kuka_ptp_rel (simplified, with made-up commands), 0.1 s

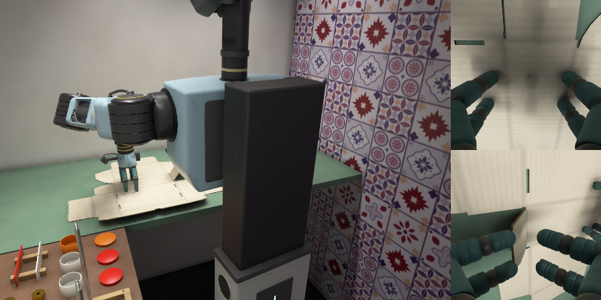R joints 80 27 -103 77 102 -49 -41, 527 -34 55, 5 44 -90, 9 89 44, 19, tips 19 -17 108, 19 18 109, -19 18 109, -19 -17 108. L joints 84 25 -114 68 96 -64 -143, 540 160 15, -1 0 -100, 100 -10 -1, 68, tips 19 47 131, 19 -38 130, -19 -47 131, -19 47 130. Torso joints 719. Base. Camera -605 391 607, 81 -46 -37, -49 -87 1

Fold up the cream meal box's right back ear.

R: PTP_REL {A1 0.13, A2 -2.23, A3 -0.51, A4 -1.69, A5 0.40, A6 0.40, A7 0.49}
R: GRIP(17.0)
L: PTP_REL {A1 0.03, A2 -0.05, A3 0.00, A4 0.00, A5 0.00, A6 -0.05, A7 0.05}
L: GRIP(70.6)
